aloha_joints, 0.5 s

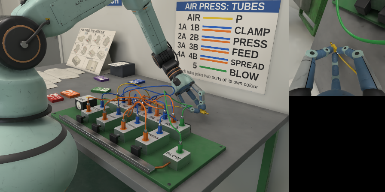R joints 10 53 88 -61 54 -41, 493 -279 42, -15 -71 -69, 14 68 -72, 10, tips 0 -19 147, 11 2 145, -9 -1 143. Torso joints 292. Base. Camera -350 -575 406, 79 51 -34, 54 -84 0
[0.179, 0.917, 1.538, -1.059, 0.948, -0.724, 0.07, 0.000, -0.019, 0.147, 0.011, 0.002, 0.145, -0.009, -0.001, 0.143, 0.292, 0.000, 0.000, 0.000]

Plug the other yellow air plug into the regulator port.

[0.174, 0.693, 1.646, -1.018, 0.954, -0.559, 0.00, 0.000, -0.019, 0.147, -0.001, -0.001, 0.139, 0.001, -0.002, 0.139, 0.292, 0.000, 0.000, 0.000]
